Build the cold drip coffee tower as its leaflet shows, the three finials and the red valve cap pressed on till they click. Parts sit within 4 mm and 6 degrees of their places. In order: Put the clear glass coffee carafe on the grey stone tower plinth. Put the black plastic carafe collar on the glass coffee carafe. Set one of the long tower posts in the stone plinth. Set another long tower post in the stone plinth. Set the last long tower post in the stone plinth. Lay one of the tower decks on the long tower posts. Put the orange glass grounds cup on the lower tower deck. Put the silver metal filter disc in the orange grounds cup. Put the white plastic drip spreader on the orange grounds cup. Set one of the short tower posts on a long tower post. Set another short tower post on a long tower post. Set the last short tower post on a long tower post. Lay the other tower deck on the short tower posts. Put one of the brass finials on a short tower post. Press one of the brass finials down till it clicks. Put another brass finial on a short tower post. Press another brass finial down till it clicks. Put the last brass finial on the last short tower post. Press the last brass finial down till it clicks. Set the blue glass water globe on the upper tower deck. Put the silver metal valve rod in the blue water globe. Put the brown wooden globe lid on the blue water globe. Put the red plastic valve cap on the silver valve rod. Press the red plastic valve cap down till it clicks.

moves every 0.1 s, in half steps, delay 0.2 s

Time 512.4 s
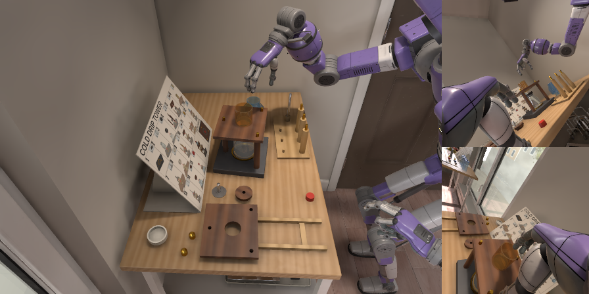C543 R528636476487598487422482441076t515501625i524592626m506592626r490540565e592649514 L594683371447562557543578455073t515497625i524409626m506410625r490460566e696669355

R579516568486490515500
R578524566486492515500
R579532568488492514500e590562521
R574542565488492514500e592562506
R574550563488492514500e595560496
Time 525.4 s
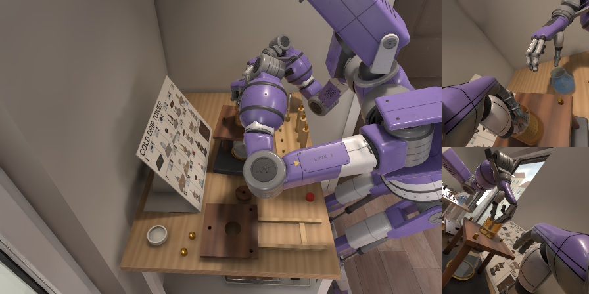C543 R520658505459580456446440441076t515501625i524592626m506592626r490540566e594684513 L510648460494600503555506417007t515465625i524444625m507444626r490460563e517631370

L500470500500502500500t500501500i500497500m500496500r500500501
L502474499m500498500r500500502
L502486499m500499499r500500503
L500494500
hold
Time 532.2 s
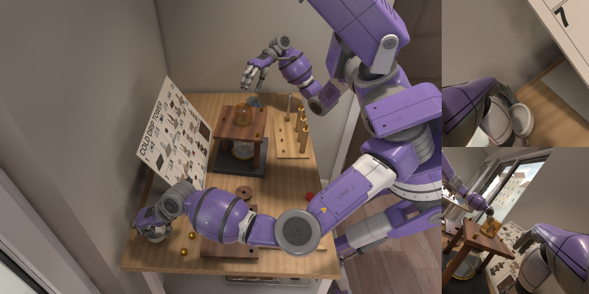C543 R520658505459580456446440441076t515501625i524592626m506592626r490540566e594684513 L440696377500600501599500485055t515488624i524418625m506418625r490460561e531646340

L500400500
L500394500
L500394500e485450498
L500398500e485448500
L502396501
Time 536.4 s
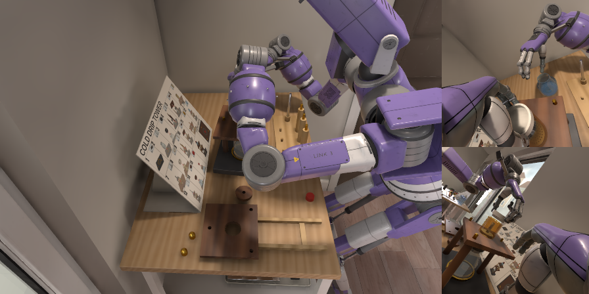C543 R520658505459580456446440441076t515501625i524592626m506592626r490540566e594684513 L510642461502600501532500405055t515488624i523418625m506418625r490459560e516628372

L500514500
L500512500
L500508500
hold
hold
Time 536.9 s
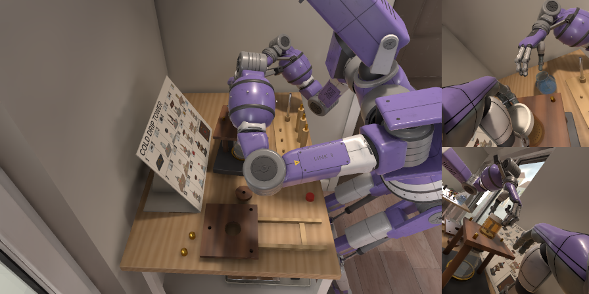C543 R520658505459580456446440441076t515501625i524592626m506592626r490540566e594684513 L510646461502600501532500405055t515488624i523418625m506418625r490459560e516630370

L500502500t500497500i500501500m500501500
L500500500t500499500i500500501m500500501
Lt500501500i500499500m500499500
L500496500t500502500i500498500m500499500
L500482500t500503500i500498499m500498499
L502468501501502502500t500503500i500497500m500497500
L506462500501504502500t500508500i500493500m500492500r500501502
L515462500500508500500m500494500r500501504
L534482500500518500500m500496500r500501505
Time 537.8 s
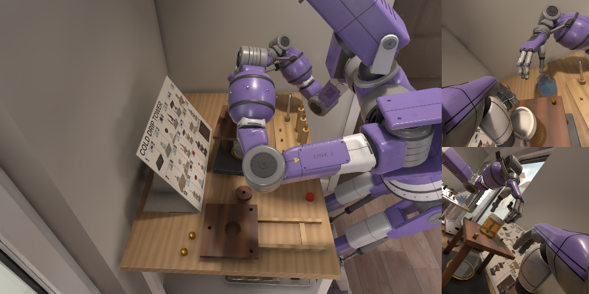C543 R520658505459580456446440441076t515501625i524592626m506592626r490540566e594684513 L510641461502600501531501405062t515492624i524415626m506414625r490459560e516628371

L551504501500526500500i500498500
L563518500500532500500r500500502
L567524501500536500500
L568526503500536500500
L568526503500536500500
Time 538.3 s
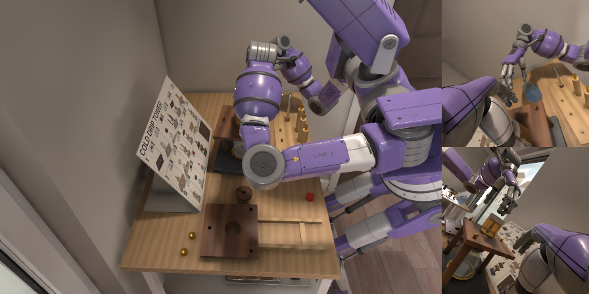C543 R520658505459580456446440441076t515501625i524592626m506592626r490540566e594684513 L522640461501600501509501400074t515498624i524409626m506409625r490460565e516628372

L569526500500536500500
L567526501498536501500
L571526501498538501500
L570526502500536500500
L567526501500534500500
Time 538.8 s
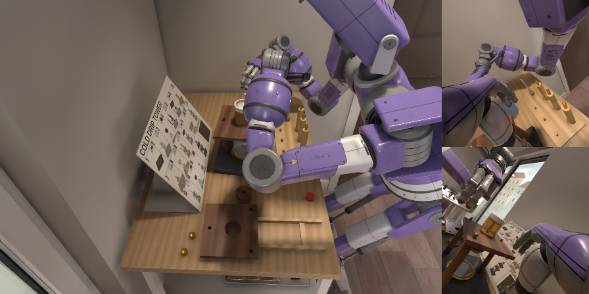C543 R520658505459580456446440441076t515501625i524592626m506592626r490540566e594684513 L539647461501600500478500402074t515498624i524409626m506409625r490460566e517634375

L567526501500536500500
L565524501500534500500
L557522502500530500500
L544522499500524500500
L529524500500516500500
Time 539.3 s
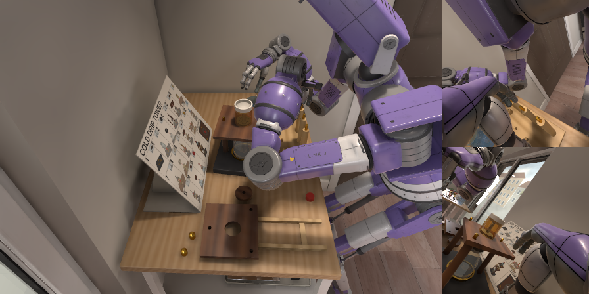C543 R520658505459580456446440441076t515501625i524592626m506592626r490540566e594684513 L560654462500600500445500417074t515498624i524409626m506409625r490460566e518640382

L515528500
L504528501
L500518500
hold
hold
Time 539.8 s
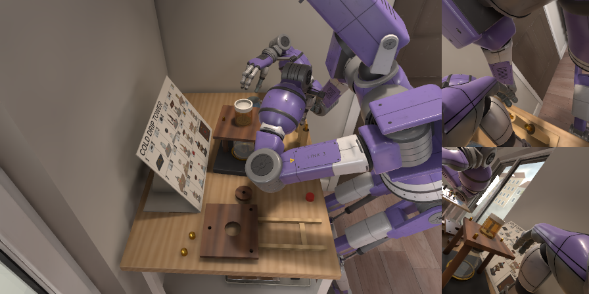C543 R520658505459580456446440441076t515501625i524592626m506592626r490540566e594684513 L565661462500600500437500423074t515498624i524409626m506409625r490460566e520645385

hold
L500516500t500495500i500504500m500506500
L500534500t500489500i500510500m500511500
L500542500t500488500i500511500m500512500
L500548500500502500500t500489500i500510500m500512500
L500550500t500490500i500510500m500505500
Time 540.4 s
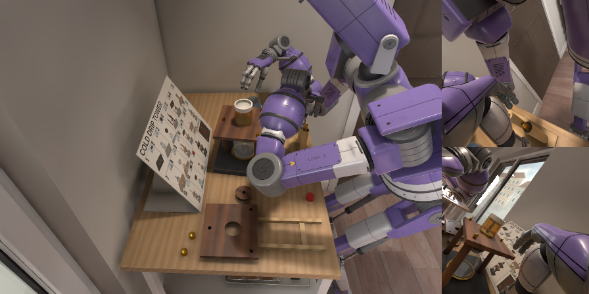C543 R520658505459580456446440441076t515501625i524592626m506592626r490540566e594684513 L565666462500600500437500423060t515491625i524415626m506417625r490460566e521647383

L498546501t500497500i500505500m500505500
L498538501t500498500i500505500m500503500
L500528500m500501500
L500514500t500495499i500505499m500502499r500500499
Lt500499500i500501500m500501500r500500501
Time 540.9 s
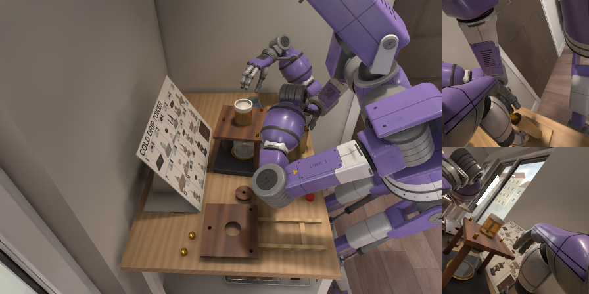C543 R520658505459580456446440441076t515501625i524592626m506592626r490540566e594684513 L565678462500600500436500423040t515482625i524427626m506427625r490460566e524654380

Lt500496499i500502499m500503499r500500499
Lt500500501i500498500m500500501r500500501
Lt500498500i500503500m500502500
Lt500496500i500504500m500504500
Lt500495500m500505500
Lt500495500i500505500m500505500
Lt500496500i500504500m500504500
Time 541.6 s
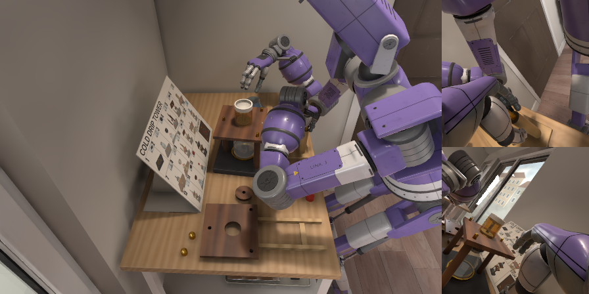C543 R520658505459580456446440441076t515501625i524592626m506592626r490540566e594684513 L565679462500600500436500423032t515477624i524431625m506430625r490460566e525655379

Lt500496500i500504500m500505500
Lt500496500i500504500m500505500
Lt500496500i500504500m500505500
Lt500501500i500505500m500505500
Lt500497499i500501500m500501500r500500499
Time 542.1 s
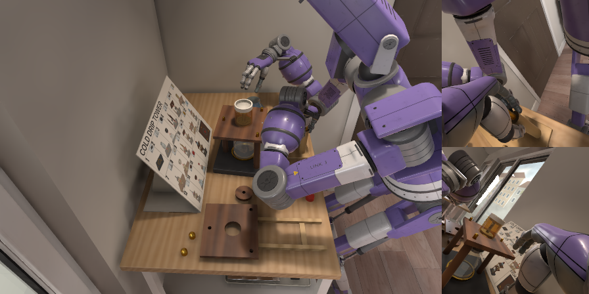C543 R520658505459580456446440441076t515501625i524592626m506592626r490540566e594684513 L565679462500600500436500423018t515471624i524437625m506438625r490460566e525655379

L500498500t500496499r500500498
L500484500m500499499r500500497
L500466500
L497454497
L489452491
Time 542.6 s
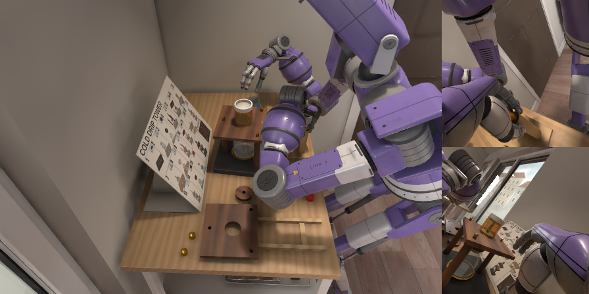C543 R520658505459580456446440441076t515501625i524592626m506592626r490540566e594684513 L565678462500600500436500423017t515470624i524438626m506438626r490460564e524654380

L473454479500496500500
L456454465500494500500
L442450455500492500500
L434444449500490500500
L435440444498486499500e491458436
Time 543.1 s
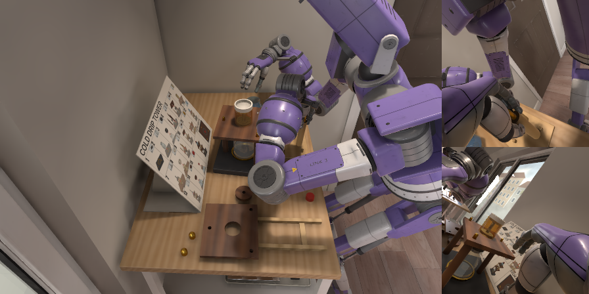C543 R520658505459580456446440441076t515501625i524592626m506592626r490540566e594684513 L559665457500600500438500422017t515470624i524438626m506438625r490460563e521647377

L440440441498484499500e495456435
L444436438500478500500
L447436435500472500500
L450440440498470501500
L446442447498468501500
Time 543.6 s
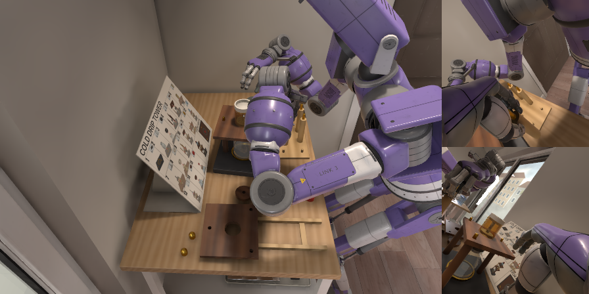C543 R520658505459580456446440441076t515501625i524592626m506592626r490540566e594684513 L542648441500600501450501413017t515470624i524438626m506438625r490460563e520637358

L437454471500468500500
L425468495499468498500
L414482520498468501500
L407492539498468501500
L413494551500474500500
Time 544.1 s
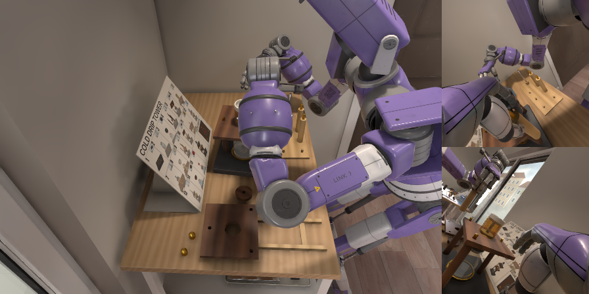C543 R520658505459580456446440441076t515501625i524592626m506592626r490540566e594684513 L526635431501600501478501402017t515470624i524438626m506438625r490460563e522628347

L420492562501478502500
L433490575501484502500
L443488586501490502500
L453488587501494502500
L461490579501496502500
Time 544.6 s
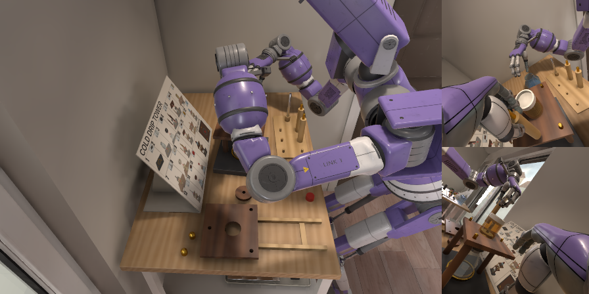C543 R520658505459580456446440441076t515501625i524592626m506592626r490540566e594684513 L503632445501600500501500400017t515470624i524438626m506438625r490460563e517623361

L470494561501496504500t501498499r500499499
L478500546e500484540
L489512524e500494515
L497522509e500508500
L501516502e500514500
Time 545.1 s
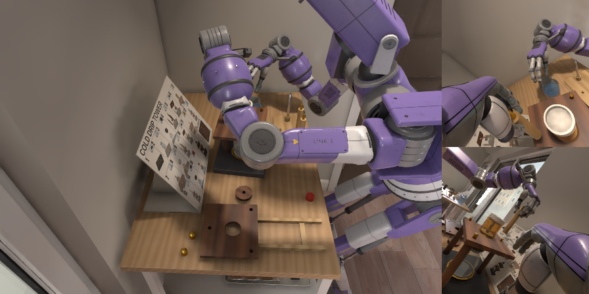C543 R520658505459580456446440441076t515501625i524592626m506592626r490540566e594684513 L493630464501600500506500400017t516470624i524438626m506438625r490459562e514617379

Le500506500
hold
hold
L501506502
L501512502
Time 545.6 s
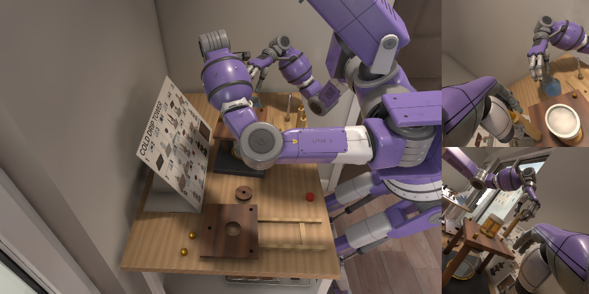C543 R520658505459580456446440441076t515501625i524592626m506592626r490540566e594684513 L493633465500600500506500400017t516470624i524438626m506438625r490459562e514618380

L501516502
L500518500
L499516498502500499500
L499512496504500499500
L498512494505500496500
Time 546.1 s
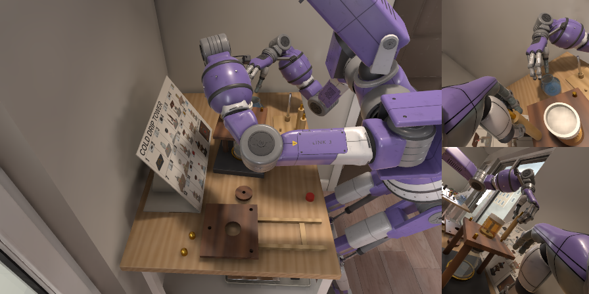C543 R520658505459580456446440441076t515501625i524592626m506592626r490540566e594684513 L493636465500600500506500400017t516470624i524438626m506438625r490459562e515620379

L498512494505500496500
hold
hold
hold
Lt500499500
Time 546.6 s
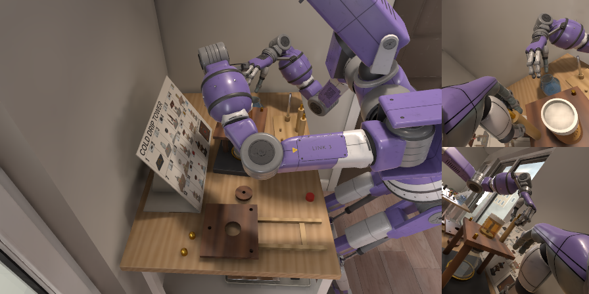C543 R520658505459580456446440441076t515501625i524592626m506592626r490540566e594684513 L492639464502600504506504400017t516470624i524438626m506438625r490459562e515624377

L498498501t500500501i500501500m500501500
Lt500501500i500499500m500499500
L500496500t500502500i500498500m500498500
L502486499t500502499i500497500m500497500
L502474499t500503500i500496500m500496500
L500462500t500507500i500491500m500492500r500500502
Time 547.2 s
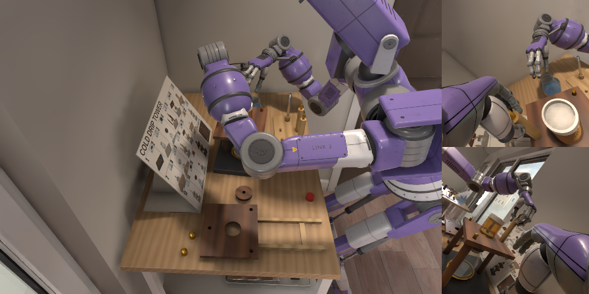C543 R520658505459580456446440441076t515501625i524592626m506592626r490540566e594684513 L492639464502600504506504400019t516472624i524437626m506437625r490459562e515624377

L500452500t500505500m500493500r500501503
L500448500m500495500
L500452500t500501500
L500462500r500500501
L500474500
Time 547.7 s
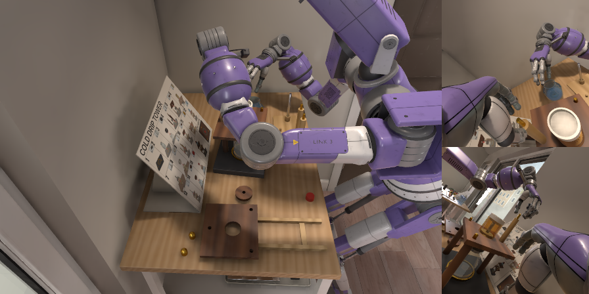C543 R520658505459580456446440441076t515501625i524592626m506592626r490540566e594684513 L492628464502600504506504400035t515478624i524428626m506429625r490460565e514617379

L500486500
hold
hold
hold
B496499500
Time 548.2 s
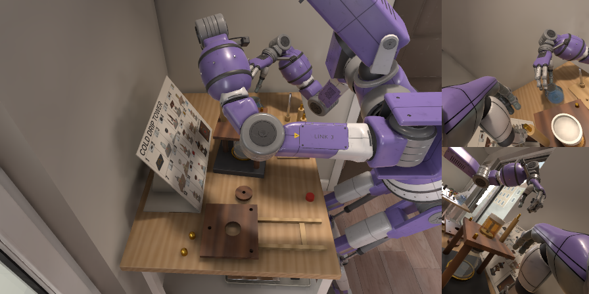C543 R520658505459580456446440441076t515501625i524592626m506592626r490540566e594684513 L492621464502600504506504400036t515478624i524427626m506428625r490460566e515613381

B486495501
B472490501
B459485501
B451482502
B448481503
B449481502
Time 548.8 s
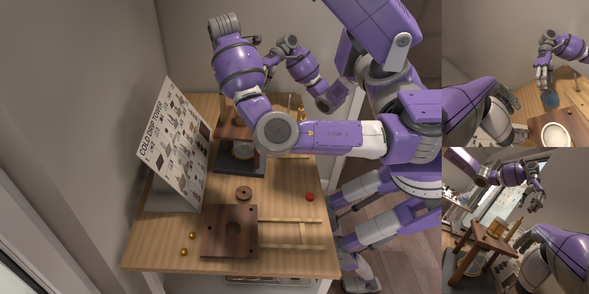C543 R530658508460580456446440441076t515501625i524592626m506592626r490540566e605684516 L503622467502600504506504400036t515478624i524427626m506428625r490460566e526613384

B454483502
B464487501
B476491501
hold
hold
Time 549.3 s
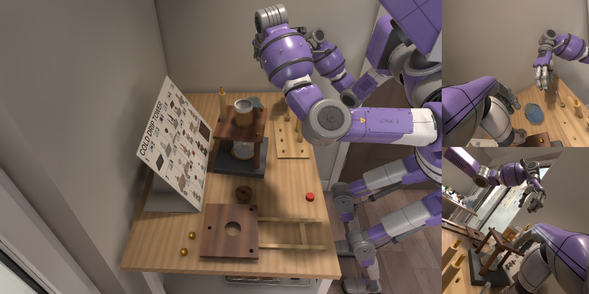C543 R557658515459580455447440441076t515501625i524592626m506592626r490540566e631684523 L531621474502600504507504400036t515478624i524427626m506428625r490460566e553613391

hold
hold
hold
hold
hold
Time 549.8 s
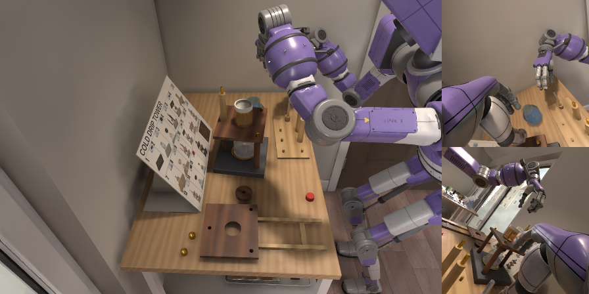C543 R558658515460580455447440441076t515501625i524592626m506592626r490540566e633684524 L532622474502600504507504400036t515478624i524427626m506428625r490460566e555613391

L511512501500494500500
L525524501500488500500
L536536502498484501500
L545548506498480501500
L556558507498474501500
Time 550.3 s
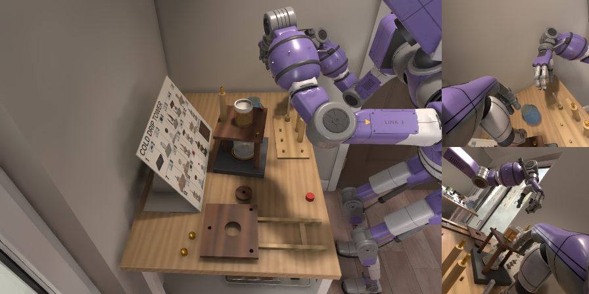C543 R559658515460580455447440441076t515501625i524592626m506592626r490540566e633684524 L535624475502600504511504401036t515478624i524427626m506428625r490460566e555615389

L564564506498470499500
L568570505498468499500
L566568506498468501500
L566566506498470501500
L564566506498470499500
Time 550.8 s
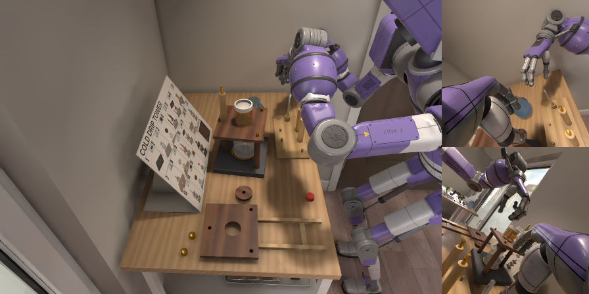C543 R559658515460580455447440441076t515501625i524592626m506592626r490540566e633684524 L550640476500600502536502407036t515478624i524427626m506428625r490460566e556624385

L551560504498476499500
L537552504498484499500
L517540501500492500500
L506530500500498500500
L502516499e501502498
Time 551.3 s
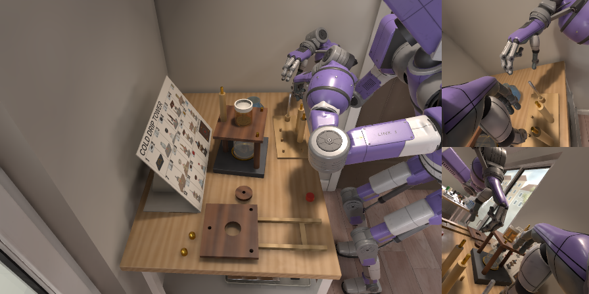C543 R559658515460580455447440441076t515501625i524592626m506592626r490540566e633684524 L565657477500600500557500418036t515478624i524427626m506428625r490460566e557632388

hold
hold
hold
L498500501
hold
L500510500
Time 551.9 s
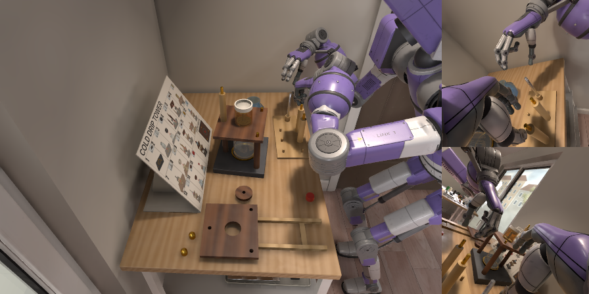C543 R559658515460580455447440441076t515501625i524592626m506592626r490540566e633684524 L566661477500600500558500419036t515478624i524427626m506428625r490460566e557634388

L500524500
L500538500
L498546499
L499550498500498500500
L500550500
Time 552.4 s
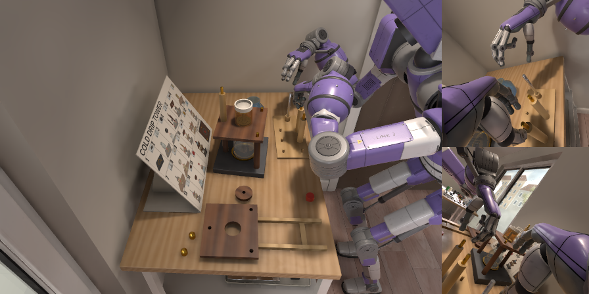C543 R559658515460580455447440441076t515501625i524592626m506592626r490540566e633684524 L566666478500600500558500419036t515478624i524427626m506428625r490460566e558637387

L500544500
L500536500
L500522500
hold
hold
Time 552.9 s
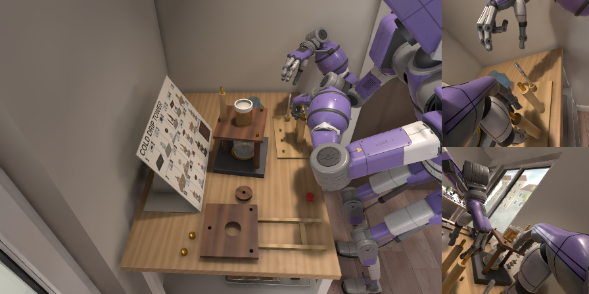C543 R559658515460580455447440441076t515501625i524592626m506592626r490540566e633684524 L566678477500600500559500419036t515478624i524427626m506428625r490460566e561644385

hold
Lt500495500i500507499m500505500
hold
Li500506500m500505500
Lt500497500i500504500m500505500
Lt499497500i500504500m500505500
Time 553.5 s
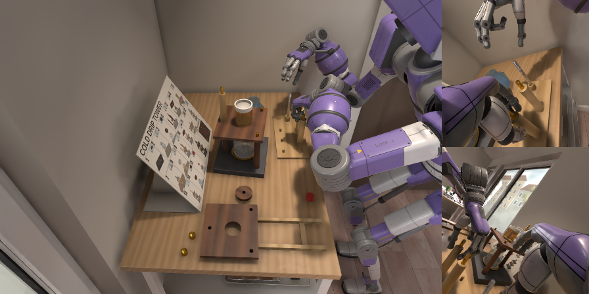C543 R559658515460580455447440441076t515501625i524592626m506592626r490540566e633684524 L566679477500600500559500419026t515474624i524433625m506432625r490460566e561645385

Lt499497500i500505500m500505500
Lt500496500i500505500m500505500
Lt500496500i500505500m500505500
Lt500499500i499501500m500501500
Lt500497499m500500499r500500499
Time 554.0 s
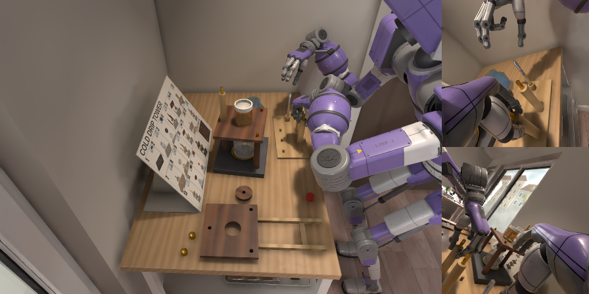C543 R559658515460580455447440441076t515501625i524592626m506592626r490540566e633684524 L566679477500600500559500419017t515471624i524439626m506439626r490460566e561645385

L500492500r500500498
L498474501i500501499e491480505
L496454499i500502499r500500498e487468504
L492436494e488462501
L481426485e489456491
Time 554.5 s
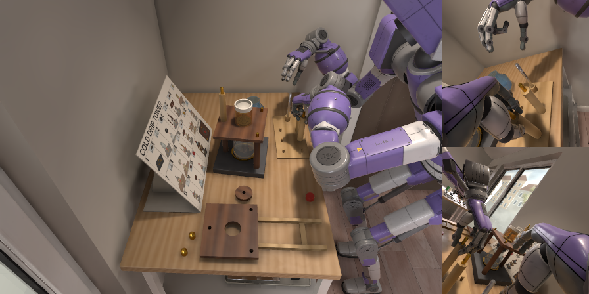C543 R559658515460580455447440441076t515501625i524592626m506592626r490540566e633684524 L565675477500600500559500419017t515471624i524439625m507439625r490460564e560643385

L464420471e489452476
L451418462e492450465
L447418459
L447420459500502500500
L444420456
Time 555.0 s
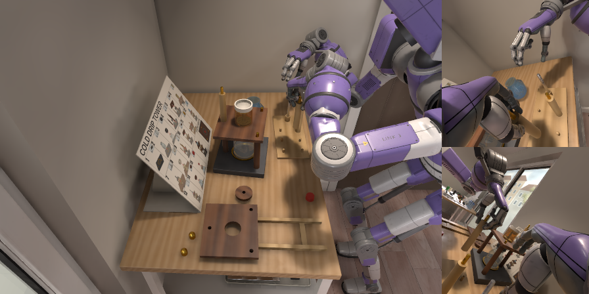C543 R559658515460580455447440441076t515501625i524592626m506592626r490540566e633684524 L557654470500600500559500419017t515471624i524439625m507439625r490460563e557631381

L441426455
L440440453500502500500
L433450449
L428462444498502501500
L424472441
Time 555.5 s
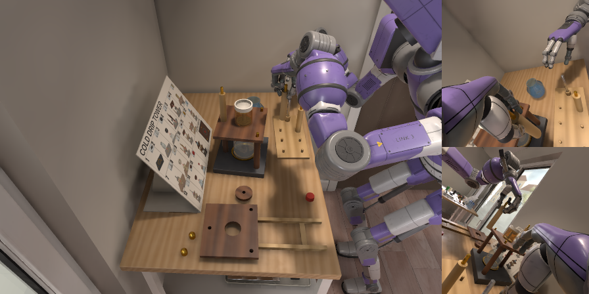C543 R559658515460580455447440441076t515501625i524592626m506592626r490540566e633684524 L541635458500600500557500418017t515471624i524439625m507439625r490460563e557620371

L428480444500502500500
L440490453
L456502465
L473512479
L487522491
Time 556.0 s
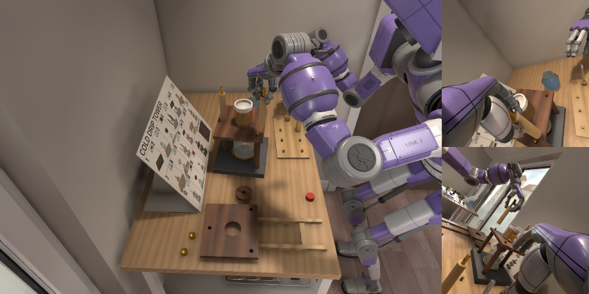C543 R559658515460580455447440441076t515501625i524592626m506592626r490540566e633684524 L522629443500600500556500417017t515471624i524439625m507439625r490460563e559618364

L498522499
L500512500
hold
L500500500
hold
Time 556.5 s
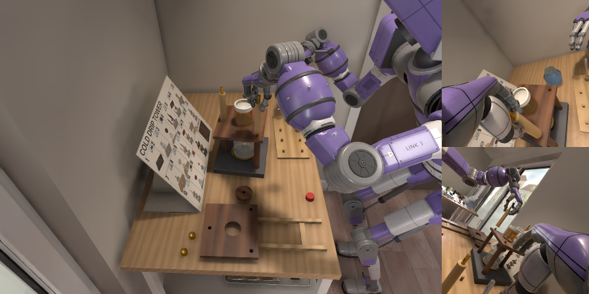C543 R559658515460580455447440441076t515501625i524592626m506592626r490540566e633684524 L520633441500600500556500417017t515471624i524439625m507439625r490460563e560621362

L501502502
L501508502
L502514501
L500514500
L500514500
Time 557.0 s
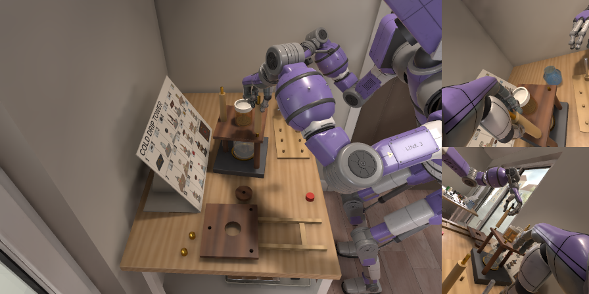C543 R559658515460580455447440441076t515501625i524592626m506592626r490540566e633684524 L520634442500600500556500417017t515471624i524439625m507439625r490460563e560621362

L500514500e502502493
L500514500
L500512500
L499510498501500498500
hold
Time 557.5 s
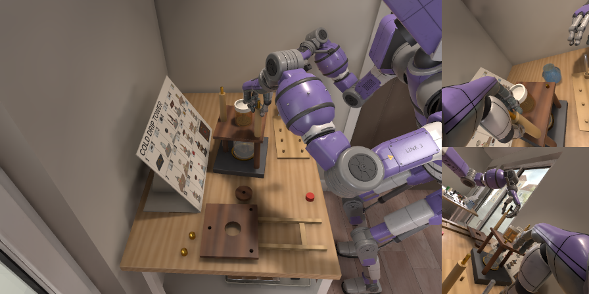C543 R559658515460580455447440441076t515501625i524592626m506592626r490540566e633684524 L520638442500600500556500417017t515471624i524439625m507439625r490460563e561623361

L500502500500500500500
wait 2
L500500500t500499500i500501500
Lt501500500i500500501m500500501
L500498500t500501500i500499500m500499500
L500494500t500502500i500498500m500498500
L500480500t500502500i500497499m500497499
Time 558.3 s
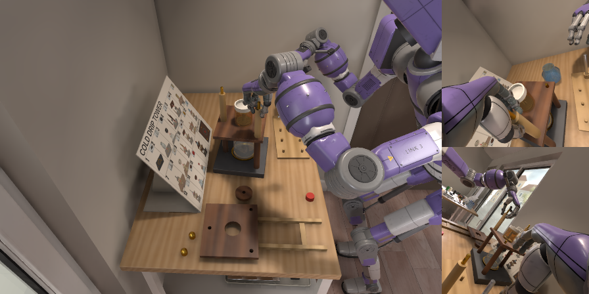C543 R559658515460580455447440441076t515501625i524592626m506592626r490540566e633684524 L520639441501600500556500417018t515471624i524439626m507438625r490460563e561623361

L500464500t500503500i500497500m500497500
L500442500t500507500i500491500m500491500r500500501
L503432503t500505500r500500502
L510444512500502500500r500500503
L521468523500504500500
